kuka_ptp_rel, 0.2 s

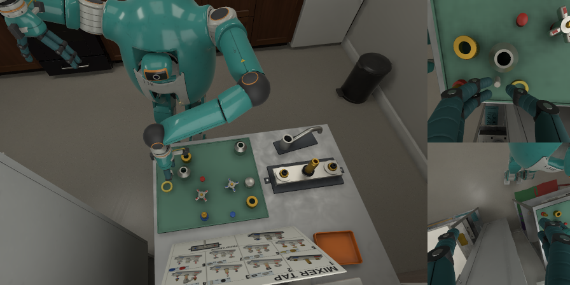R joints 120 86 -65 117 132 -110 -24, 289 -247 389, 0 0 -100, 0 100 0, 126, tips 0 -75 146, 12 74 147, -12 74 147. L joints 96 46 -90 96 -84 73 84, 457 91 62, -1 0 -100, 97 26 -1, 21, tips 0 20 145, 12 -18 147, -12 -18 147. Torso joints 485. Base. Camera 795 306 877, -50 -7 -86, -13 99 -1

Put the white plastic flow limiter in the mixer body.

L: PTP_REL {A1 -0.70, A2 -0.61, A3 -0.39, A4 -0.42, A5 -0.74, A6 -0.66, A7 0.14}
L: GRIP(15.7)
L: SET_thumb({thumb_x 0.0, thumb_y -0.1, thumb_z 0.0})
L: SET_index({index_x 0.0, index_y 0.1, index_z 0.0})
L: SET_middle({middle_x 0.0, middle_y 1.0, middle_z 0.0})
